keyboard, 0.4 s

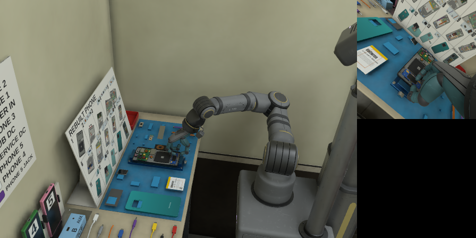R 25 890 1050, 12 98 -14, -98 15 15, 7, tips 15 26 90, 14 55 93, 5 36 63. Base. Camera 928, 2 57 82, 100 -3 0

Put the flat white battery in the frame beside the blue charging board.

> a4 r4 s2 e1 z2 thumb -1 -4 -1 index -1 3 0
